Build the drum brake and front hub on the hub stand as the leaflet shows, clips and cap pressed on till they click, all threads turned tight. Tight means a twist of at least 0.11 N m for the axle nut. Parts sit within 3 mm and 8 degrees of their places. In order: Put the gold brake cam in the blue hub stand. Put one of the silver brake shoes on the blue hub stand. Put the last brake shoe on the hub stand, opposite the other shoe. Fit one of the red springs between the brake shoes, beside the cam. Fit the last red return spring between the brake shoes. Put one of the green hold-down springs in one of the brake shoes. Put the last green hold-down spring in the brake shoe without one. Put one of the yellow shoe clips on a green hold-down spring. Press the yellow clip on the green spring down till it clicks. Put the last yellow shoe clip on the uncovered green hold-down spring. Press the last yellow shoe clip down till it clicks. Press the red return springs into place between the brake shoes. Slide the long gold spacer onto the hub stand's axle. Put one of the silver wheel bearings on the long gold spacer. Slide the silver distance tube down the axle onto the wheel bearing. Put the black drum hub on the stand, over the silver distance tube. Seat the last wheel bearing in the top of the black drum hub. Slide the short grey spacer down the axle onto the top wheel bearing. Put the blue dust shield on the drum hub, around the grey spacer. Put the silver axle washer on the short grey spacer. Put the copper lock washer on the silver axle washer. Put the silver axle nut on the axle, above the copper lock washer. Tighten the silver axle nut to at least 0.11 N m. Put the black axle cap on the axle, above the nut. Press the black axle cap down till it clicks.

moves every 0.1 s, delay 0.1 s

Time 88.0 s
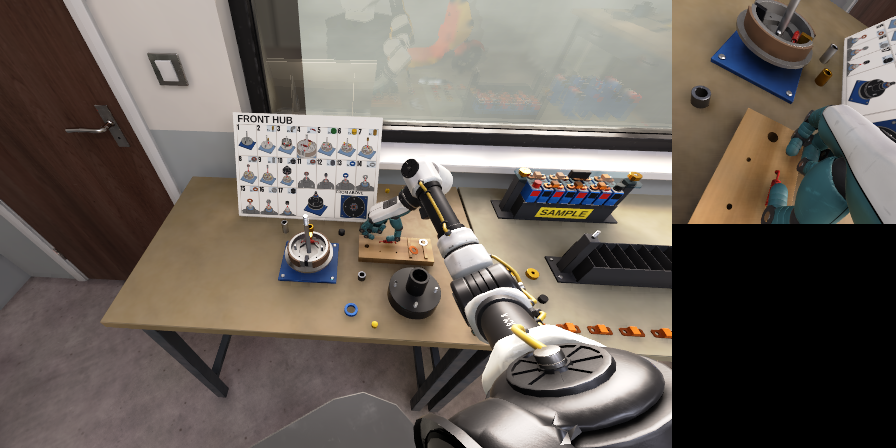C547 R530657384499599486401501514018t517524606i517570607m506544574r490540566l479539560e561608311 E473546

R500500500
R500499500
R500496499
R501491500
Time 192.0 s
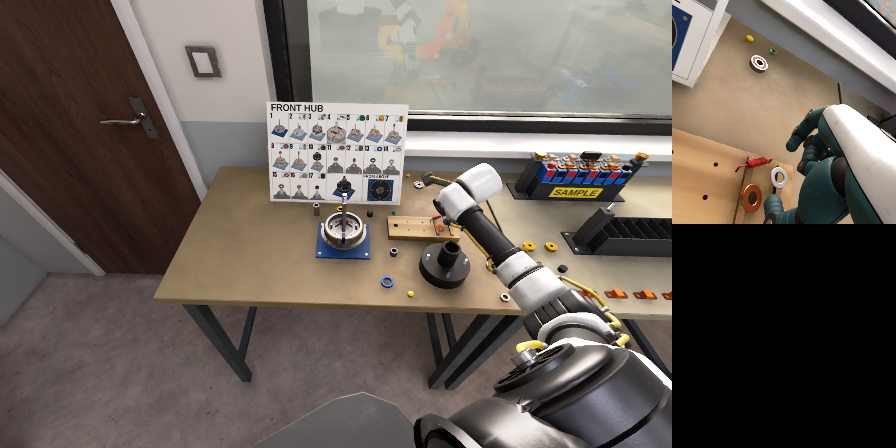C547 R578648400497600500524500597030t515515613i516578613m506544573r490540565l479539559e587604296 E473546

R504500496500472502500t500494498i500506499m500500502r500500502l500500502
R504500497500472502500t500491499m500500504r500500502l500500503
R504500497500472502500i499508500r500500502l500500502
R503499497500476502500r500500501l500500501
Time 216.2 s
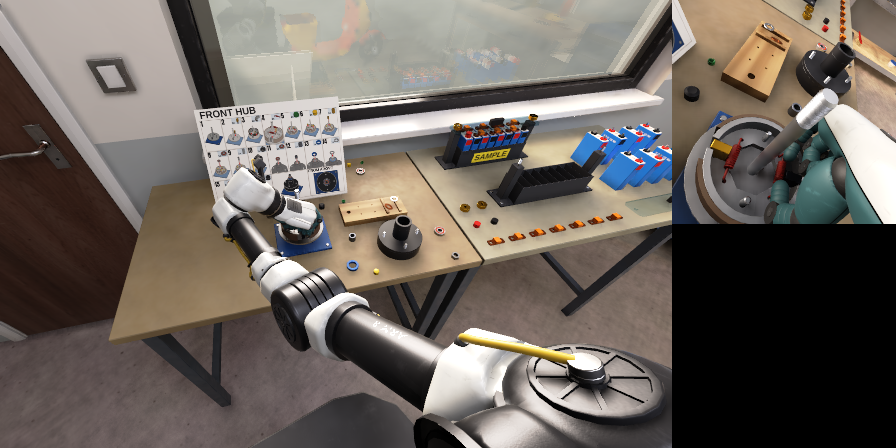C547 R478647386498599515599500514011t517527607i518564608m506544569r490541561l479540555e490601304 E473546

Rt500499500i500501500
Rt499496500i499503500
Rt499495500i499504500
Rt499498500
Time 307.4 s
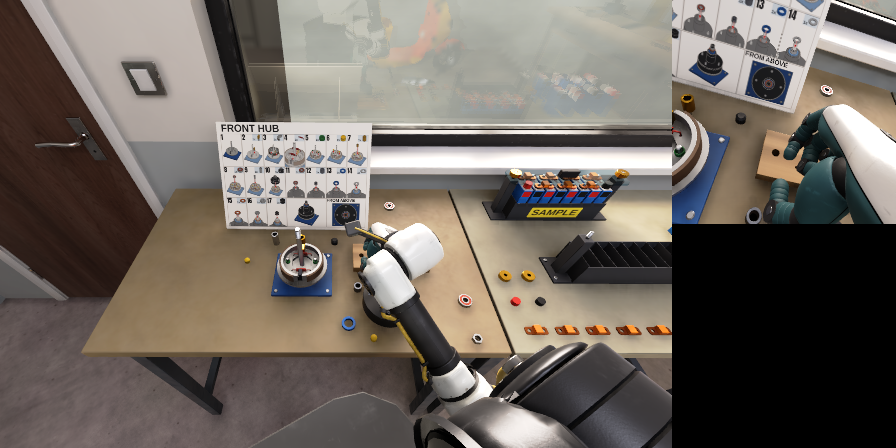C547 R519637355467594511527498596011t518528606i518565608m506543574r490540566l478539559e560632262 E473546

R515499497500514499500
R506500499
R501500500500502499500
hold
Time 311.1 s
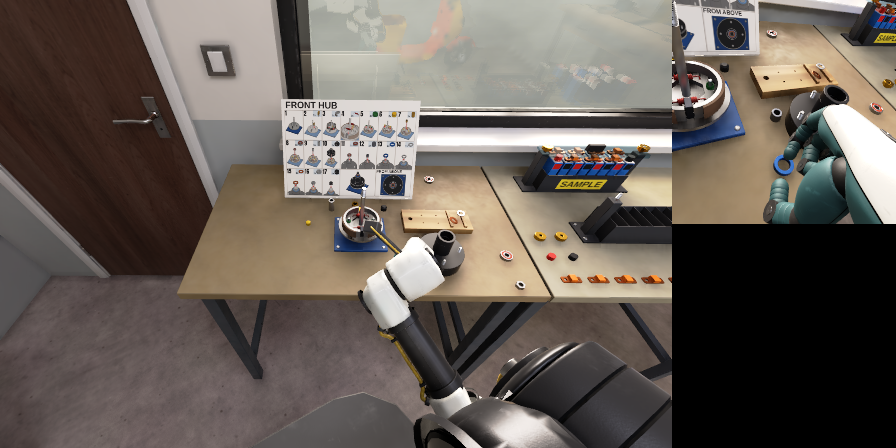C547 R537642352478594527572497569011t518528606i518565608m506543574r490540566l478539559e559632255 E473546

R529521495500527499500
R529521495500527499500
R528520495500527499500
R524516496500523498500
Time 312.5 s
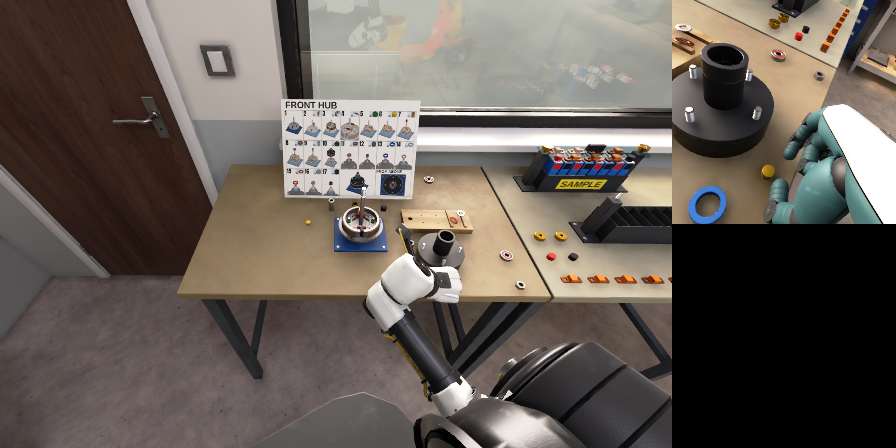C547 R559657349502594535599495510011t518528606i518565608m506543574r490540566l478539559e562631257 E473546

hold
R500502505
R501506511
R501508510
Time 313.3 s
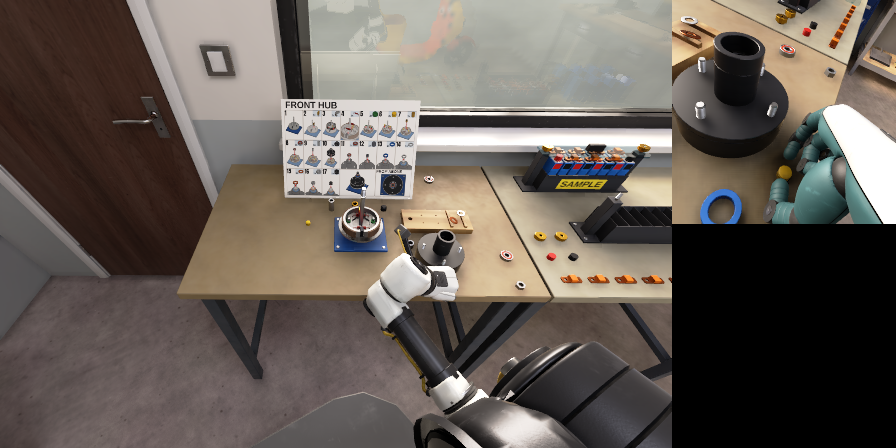C547 R559662352502594535599495510011t518528606i518565608m506543574r490540566l478539559e561632259 E473546

hold
R499499500499500500500
Rt500505500i500495500
hold
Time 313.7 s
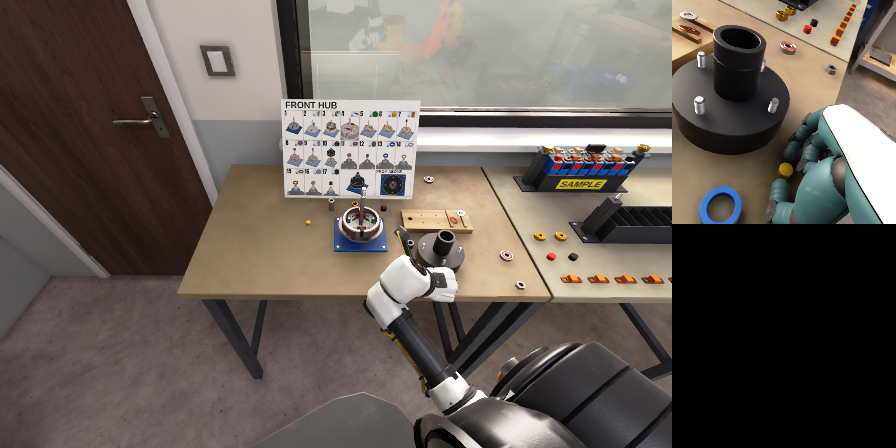C547 R559663352502594534599495510011t518528606i518565608m506543574r490540566l478539559e561632259 E473546

Ri501494500
Rt500502500i501494500
Ri501494500
Rt500498500i500499499
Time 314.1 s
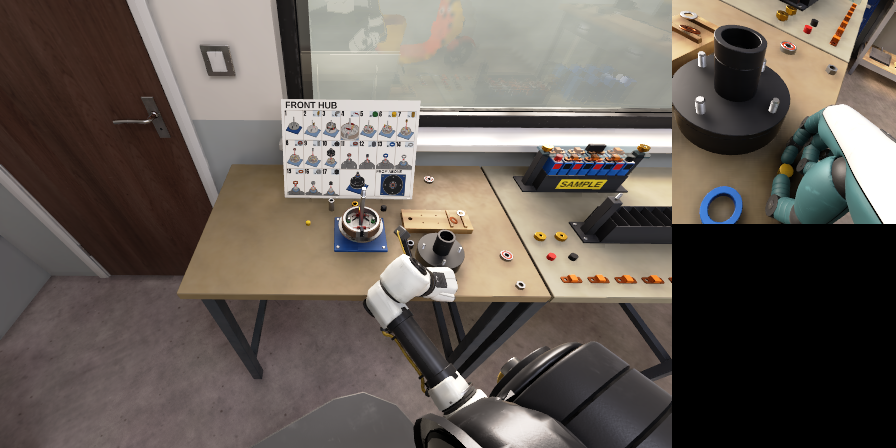C547 R559663352502594534599495510003t518533607i519559609m506543574r490540566l478539559e561632259 E473546

Rt500501498i500498497m500500498r500500498l501500499
Ri500499498m500500497r500500497l501500497
Rt500504498i500497499m500500497
Rt500503499m500500497r500500497l500500497
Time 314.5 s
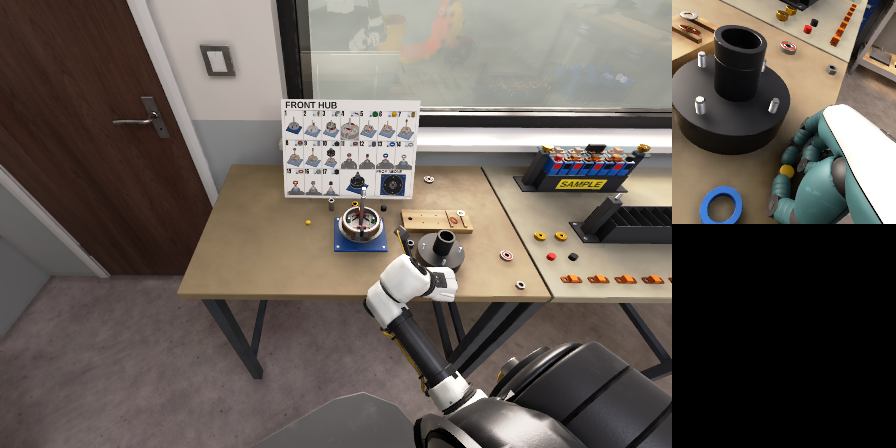C547 R559663352502594534599495510003t518533606i518558608m506543572r490540563l479539557e561632259 E473546

Rm500500497l500501498
Rm500500497r500501498
Ri501496498l500501499
Rt500501500i500497499
Rt500501500i500499500m500500501
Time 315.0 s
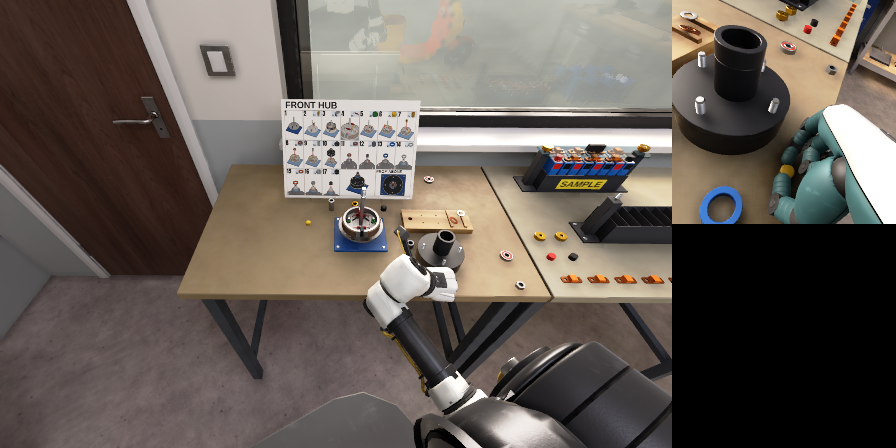C547 R559663352502594534599495510002t518534606i518558608m506543568r491541561l479540555e561632259 E473546

Rt500499500i500501500r500499501l500499501
Rt500496501i500503500
Rt500494501i500505500
Rt500492500i499509499m500500502r500500502l500500502
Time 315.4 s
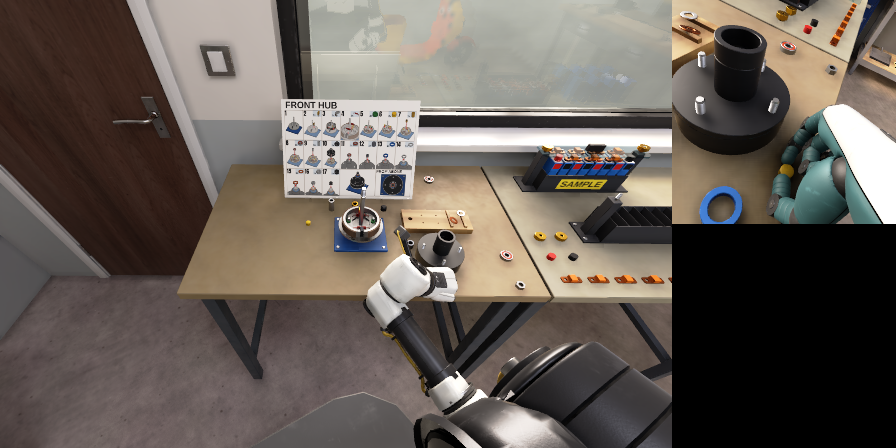C547 R559663352502594534599495510004t517532606i518560609m506543569r491540561l478540555e561632259 E473546

Rt500497499i499506499m500500504
Rm500500504r500500502l501499502
Rt500501500r500500502l500500502
Rm500500502l500500502
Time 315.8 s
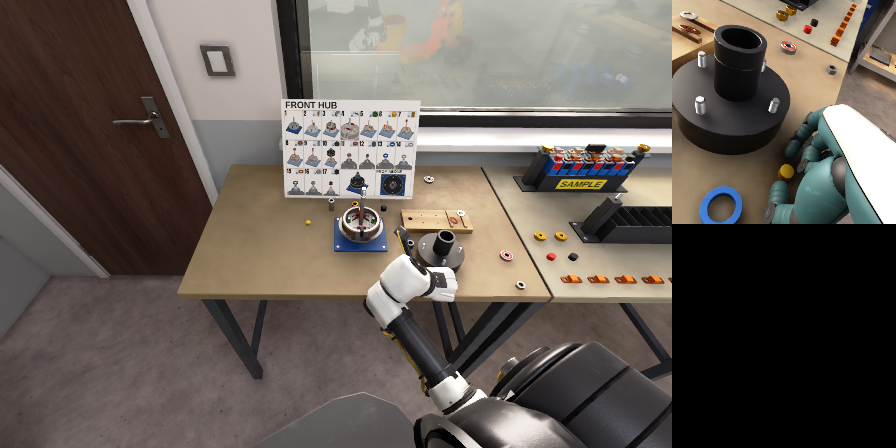C547 R559663352502594534599495510013t517527606i517567608m506543573r491540564l479539557e561632259 E473546

Rr499500502
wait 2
R499492499
R499485498
R500484494t500503499i500497499m500500499r500501500
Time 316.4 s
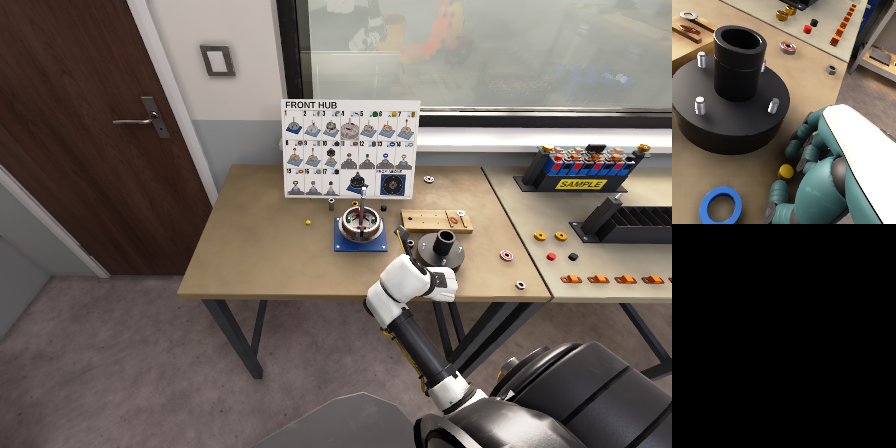C547 R559662352502594534599495510013t517527606i517567608m506543574r490540566l478539559e561632259 E473546

R500487490t500501500i500499500m500501500
R500492492500500500500t500503499i500497499m500500499
Rt500499500i500500501m500500501
R499498500t500502499i500497499m500500499
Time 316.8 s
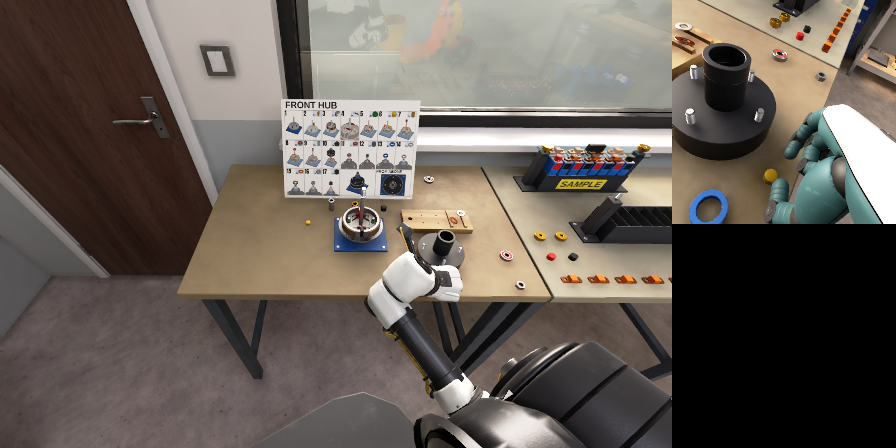C547 R559657349501594534599495510011t517528606i517566607m506544574r490540566l478539559e563631258 E473546

Rt500499501i500500501m500500501
R499499501
R498503505i500501500
R498507508501500500500
R498508507
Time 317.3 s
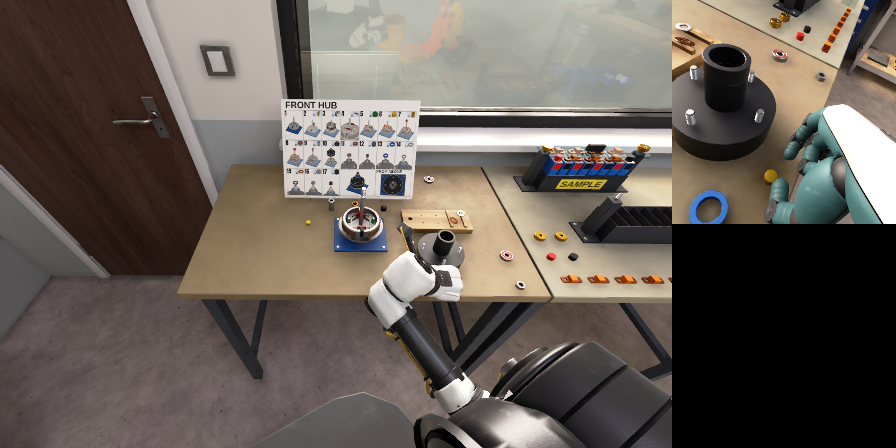C547 R559658350501594534599495510011t517528606i518565608m506543574r490541566l478539559e563631258 E473546

R499508503
R499508501
R499507499
R499504499
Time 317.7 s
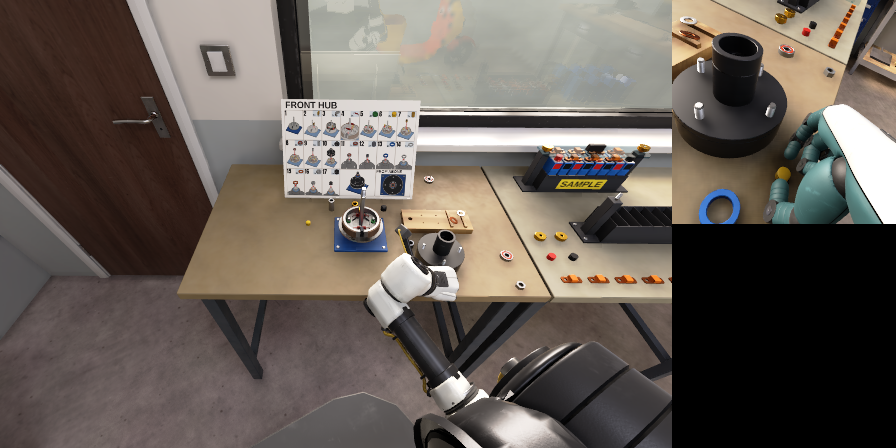C547 R559662352501594535599495510011t517528606i518565607m506543575r490541566l478539559e561632258 E473546

hold
hold
Rt500505500i500495500
hold
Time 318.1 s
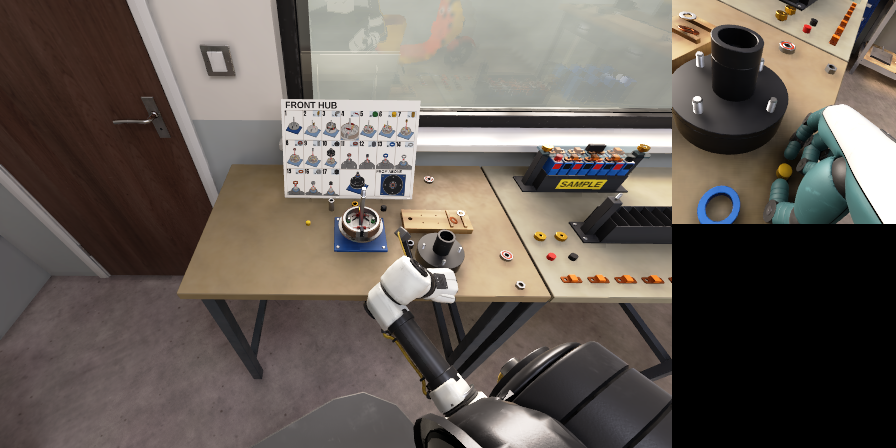C547 R559663352501594535599495510010t517529607i518564608m506543575r490541566l478539559e561632258 E473546

hold
Rt500502500i501495500
hold
Rt500499500i500499500
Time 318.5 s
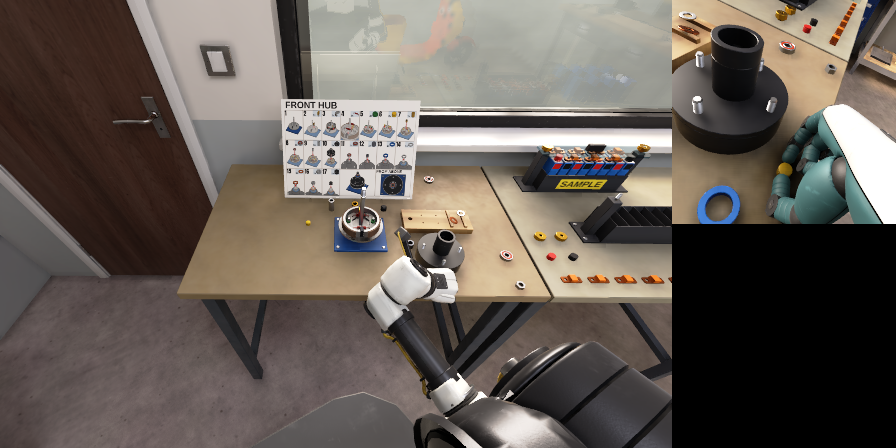C547 R559663352501594535599495510003t517533607i518560608m506543575r490541566l478539559e561632258 E473546

Rt500500499i500499499m500500499r500500499
Rt500501498m500500497r500500497l501500498
Rt500503499i500497499
Rm500500497r500500497l501500497
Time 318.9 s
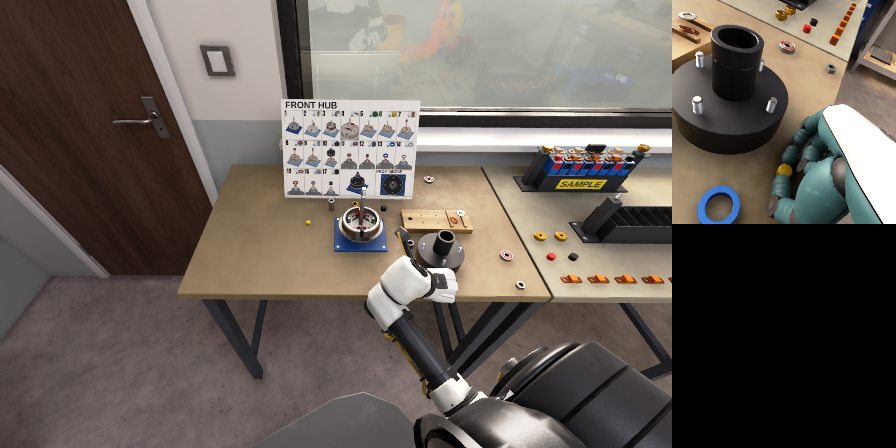C547 R559663352501594535599495510003t517533606i518559608m506543573r490540564l479539558e561632258 E473546

Rm500500497r500500497
Rt501503499m500500497l500500498
Ri501497499m500500497r500501498l500501498
R499497500
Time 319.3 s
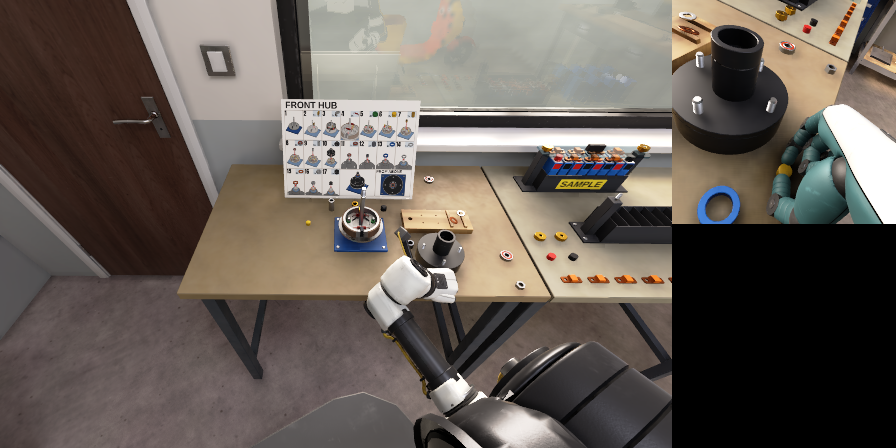C547 R559663352501594535599495510003t518533606i518558608m506543569r490540561l479540555e561632258 E473546

R498490499500496500500m500501498r500501499
R496482499500492500500
R492478500500484500500
R488477503500477500500
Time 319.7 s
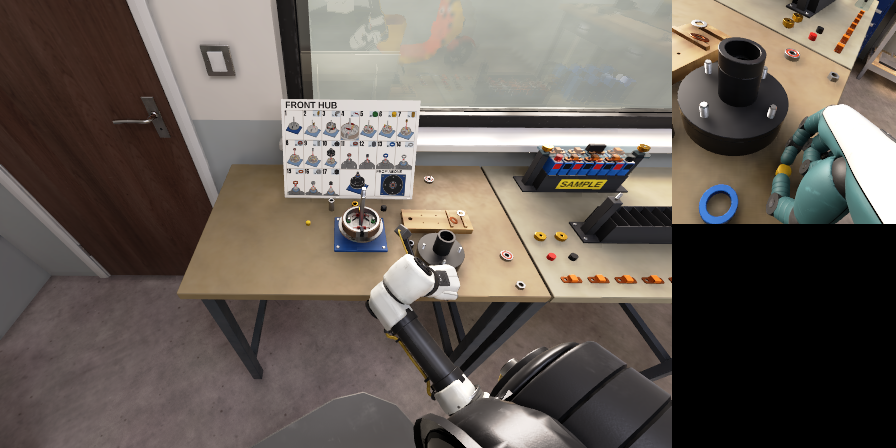C547 R558658352498594535598495518003t518533606i519558608m506544567r490541560l479540554e563631257 E473546

R483478511500474500500
R480479520500473500500
R476481529500473500500
R474483534500473500500
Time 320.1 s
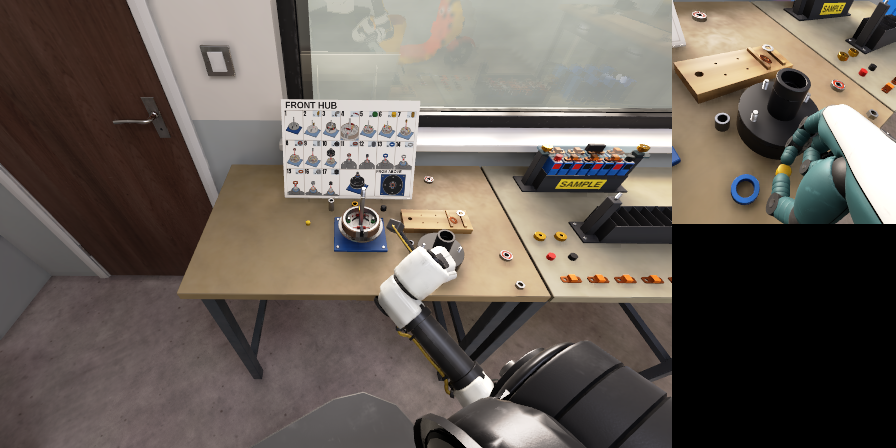C547 R551650358486594531584495553003t518533606i519558608m506544567r490541560l479540554e571628259 E473546

R473485539500473500500
R473487541500473500500
R474489542500473501500
R475491541501473501500
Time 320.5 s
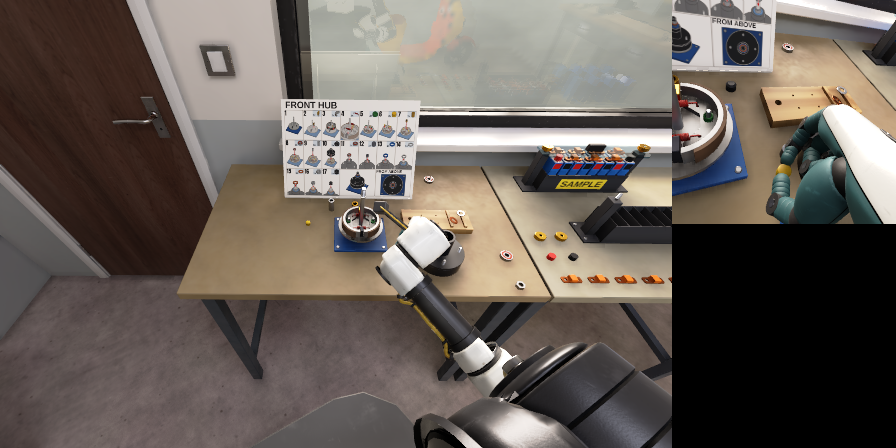C547 R539645373475594523557495582003t518533606i519558608m506544567r490541560l479540554e572626271 E473546

R477493538501473500500
R480495534500473500500
R483497529500473500500
R486498523500474501500
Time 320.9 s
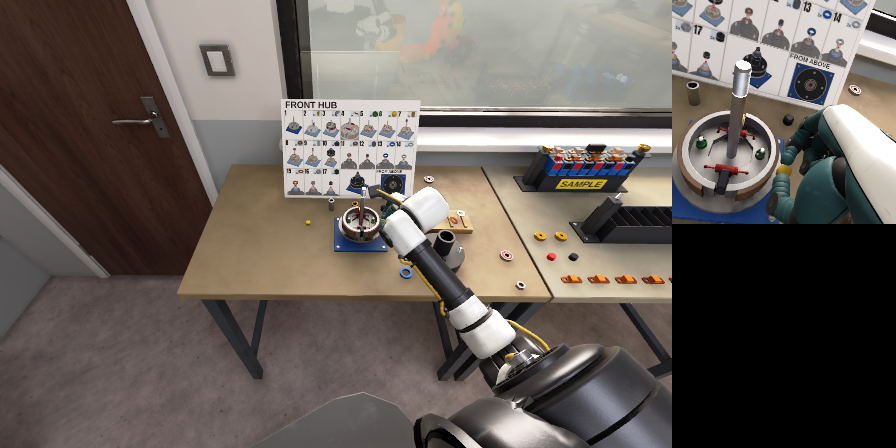C547 R530642388468594511521496598003t518533606i519558608m506544567r490541560l479540554e571622285 E473546

R489500516501474501500
R492501511501474501500
R494501505500477500500
R496501501500482500500
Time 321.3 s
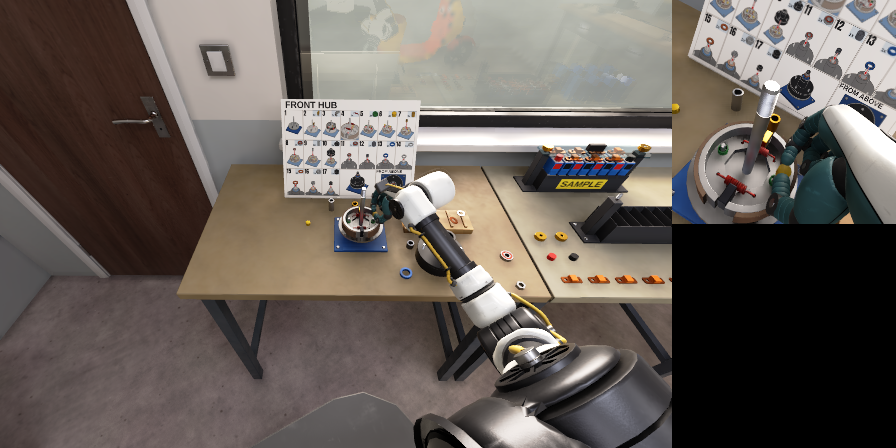C547 R525643395466594497479495598003t518533606i519558608m506544567r490541560l479540554e571615297 E473546

R498500499500490500500
hold
hold
hold
hold
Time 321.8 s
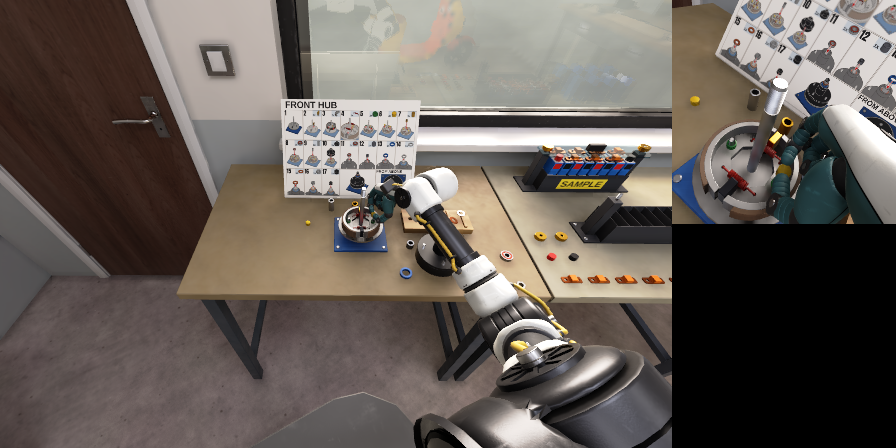C547 R525644395466594494471495596003t518533606i519558608m506544567r490541560l479540554e572614298 E473546

R500499499
R501499498
hold
hold
R499498499
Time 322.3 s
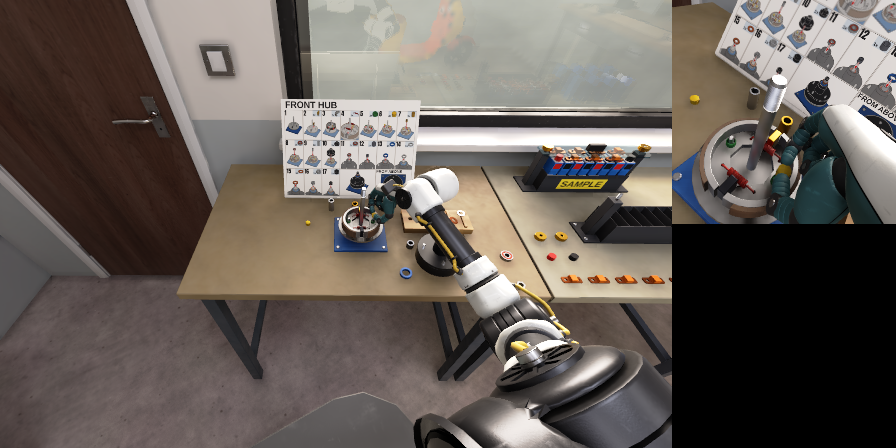C547 R525644394466594494471495596003t518533606i519558608m506544567r490541560l479540554e572614298 E473546

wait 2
R499501498
R499503498
R499503498
R499501499
R499501499
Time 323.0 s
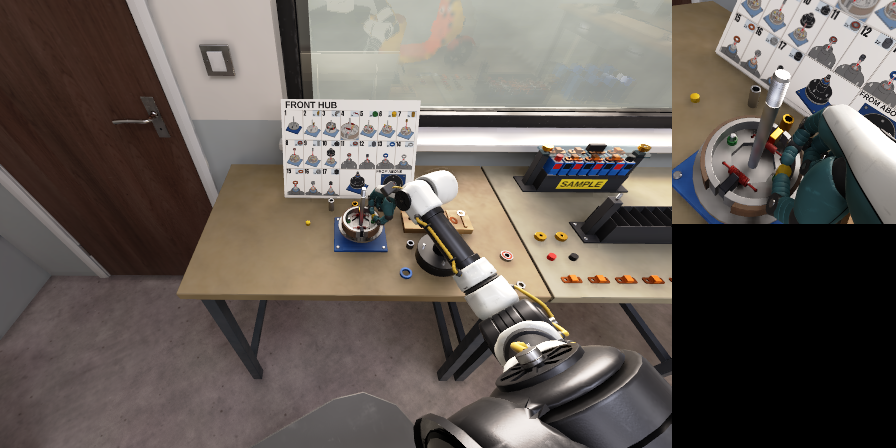C547 R525645394466594494471495596003t518533606i519558608m506544567r490541560l479540554e572614297 E473546

R499500500
R499501499
R499501499
R500501499
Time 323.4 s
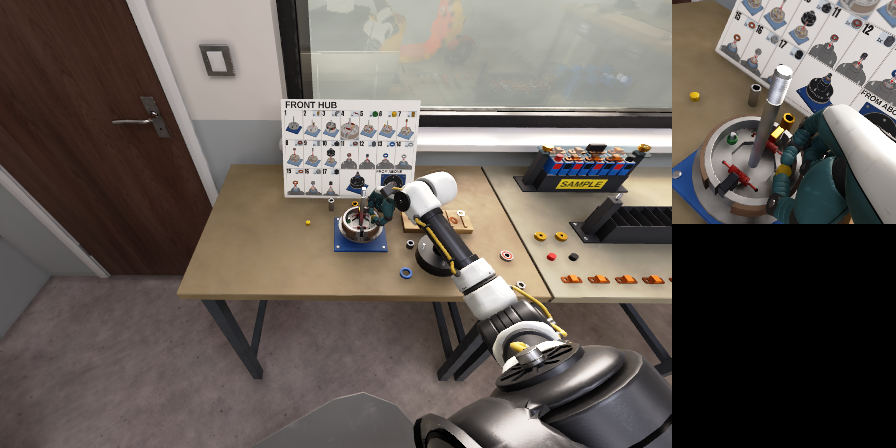C547 R525646394466594494471495596003t518533606i519558608m506544567r490541560l479540554e571615297 E473546

R500499499
hold
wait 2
Rt501502500
Rt500501500i500499500
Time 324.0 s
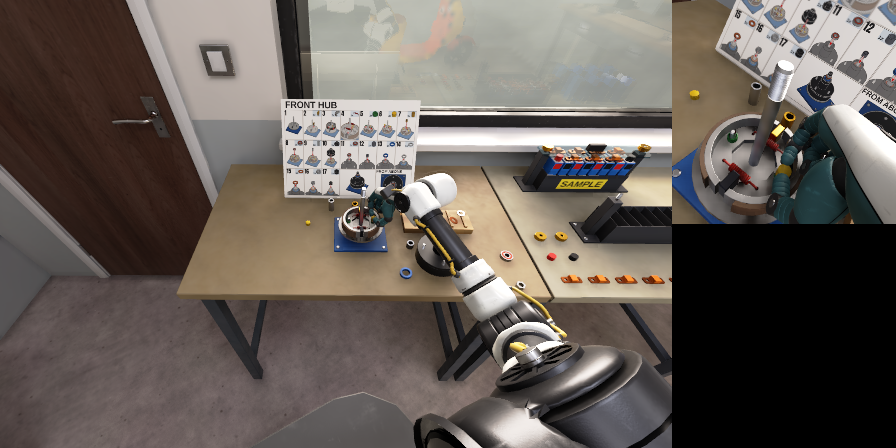C547 R525647394466594494471495596003t518533606i519558608m506544567r490541560l479540554e571615297 E473546

Rt500499500i500501500
Rt500497500i500504500
Rt500496500
Rt500497500
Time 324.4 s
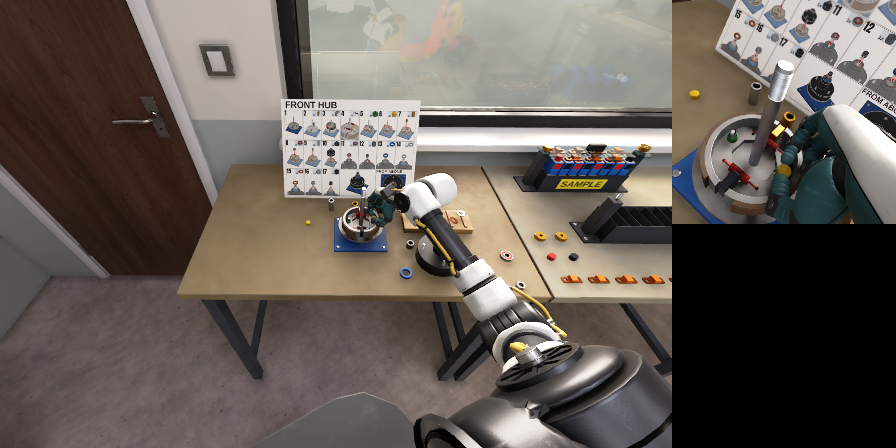C547 R525647394466594494471495596005t518532607i519560608m506544567r490541560l479540554e571615297 E473546

hold
hold
Rt499499500
hold
hold
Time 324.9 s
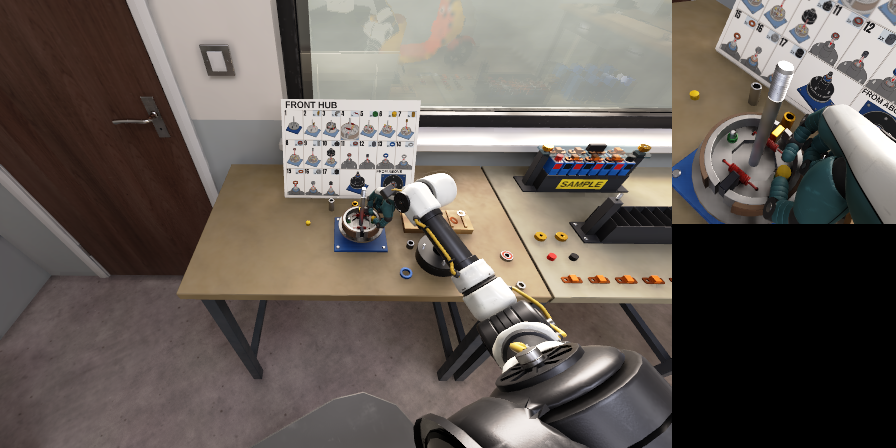C547 R525647394466594494471495596008t518530606i519562608m506544567r490541560l479540554e571615297 E473546

hold
hold
R500493498
R500490498t499504501i500495500m500499508r500499506l500499505
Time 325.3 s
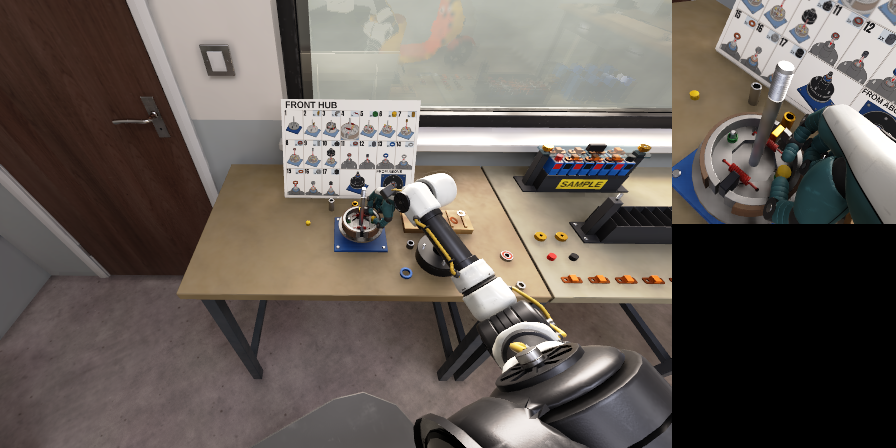C547 R525647394466594494471495596008t518530606i519562608m506544567r490541560l479540554e571615297 E473546

R499491498t499504500
Rt500504500i500495500
R499498499t500503500i500495500
Rt500503500i500495500
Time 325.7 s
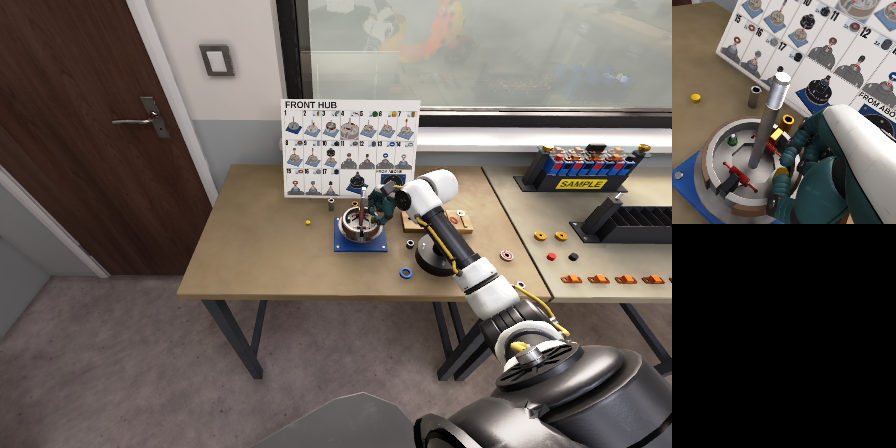C547 R525644394466594494471495596001t517534607i519557608m506543574r490540566l478539559e572614297 E473546

Rt500503500i500495500
Rt500503499
Rt500503499i500498499
Rt500504500
R499501499t500504500
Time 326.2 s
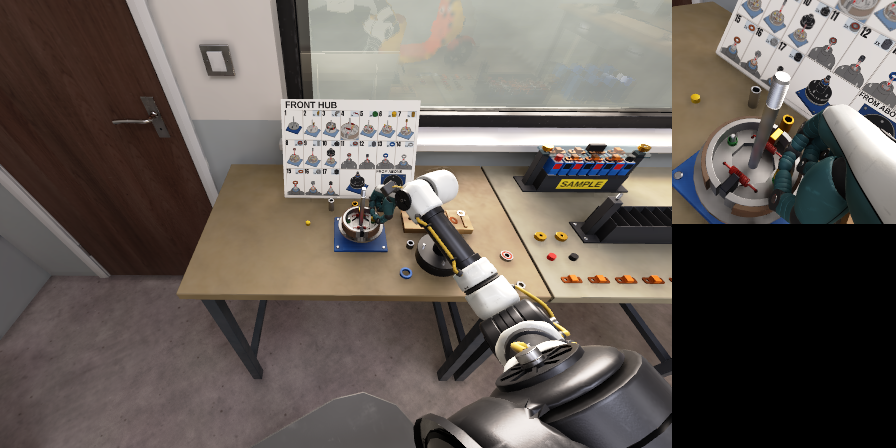C547 R525644394466594494471495596000t517538606i519551608m507543574r490540566l478539559e572614297 E473546

R499504499t500504500
R499505499t500501499i500498499
R500505499t501502499i501496498m500500498r500500498l501500499
R500506499t501504497i502493496m500500497r500500497l501500497
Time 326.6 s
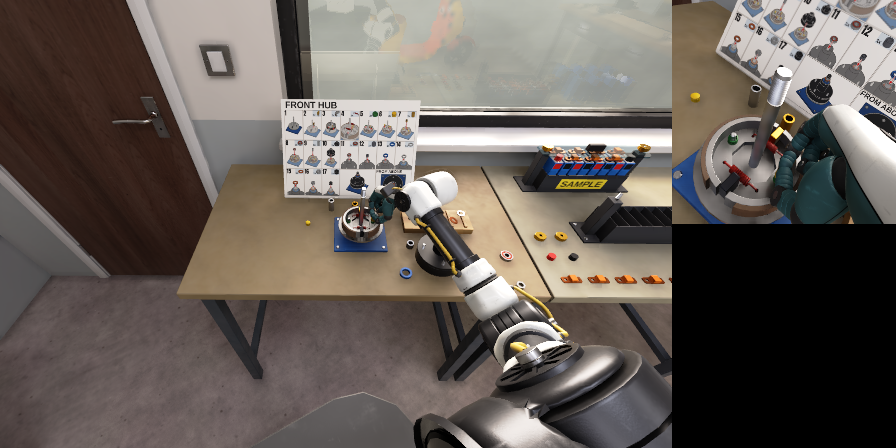C547 R525646394466594495471495596000t518540606i519552608m507543574r490540566l478539559e572615298 E473546

R499507498t500505497m500500497
R499509498t500505498i500494497m500500497r500500497l501500497
R499510499m500500497r500500497
Rm500500497l500500498
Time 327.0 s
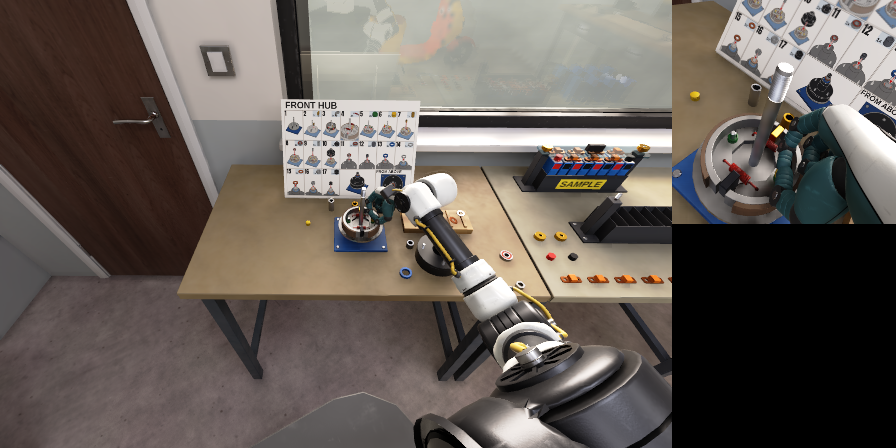C547 R525646395466594495471494595000t518540604i521550606m507543571r490540562l479539556e571615298 E473546

Rm500500497r500500497l500500498
Rm500500497l500500498
Rm500500497r500501497l500501498
Rm500500497l500501498
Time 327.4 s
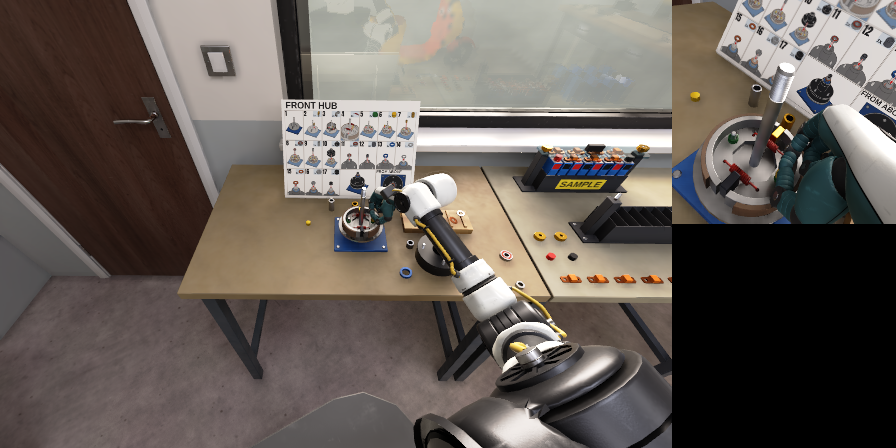C547 R525646395466594495471494595000t517540604i519550606m507544566r490540559l479540553e571615298 E473546

hold
R500508499t501507498i501493497m500501498r499501499l500501499
R500501499t502511495i502489494m500501499r499502500l500501500
R500492498t502513493i502488492
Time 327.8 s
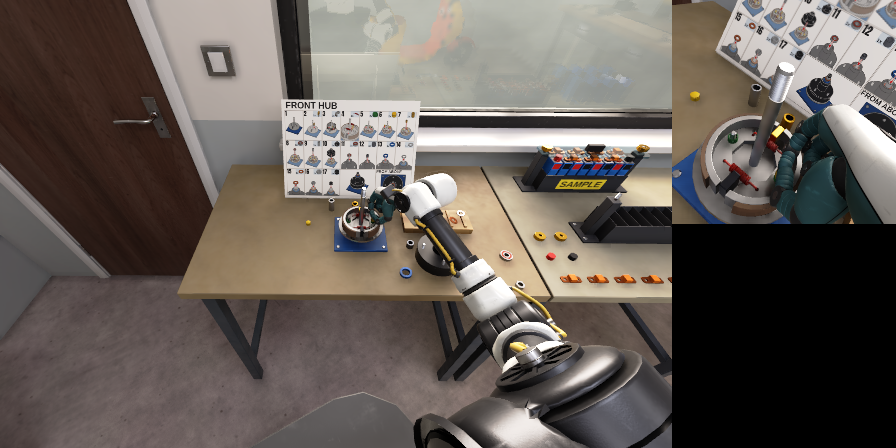C547 R526646395466594495471494596000t518540604i521550607m507544564r490541557l478541551e571615298 E473546

R500480497499503500500t501507496i500494495m500500503r500500502l500500501
R501468495500506500500t501497501i499506499m500499507r500500504l500500503
R503457492501509500500t500489501i498514500m500499505r500498507l501498506
R505450491500512500500t500490501i498514501m499500508r500499506l500499504
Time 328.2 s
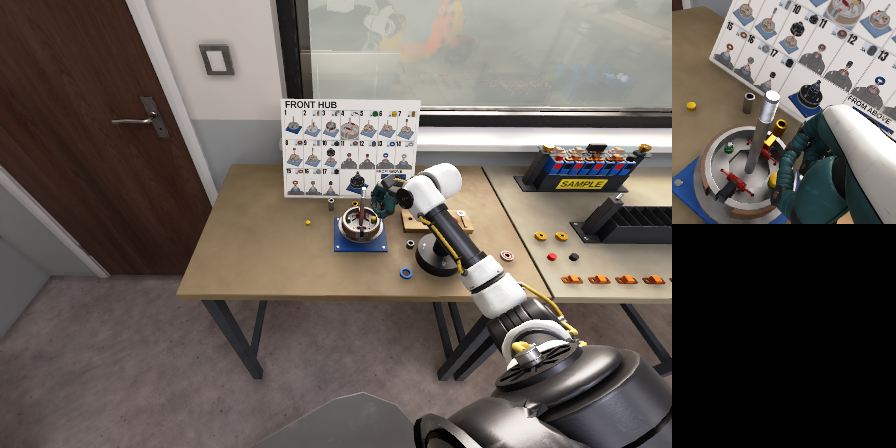C547 R526637393466594496477496597000t518540605i519553606m507544568r490542560l478541554e575613297 E473546

R506447491500514500500t500491501r500499504
R506450491500514500500t500496501m500500503r500500502l500500502
R505461491500514500500m500500501
R505473492500513500500r500500501
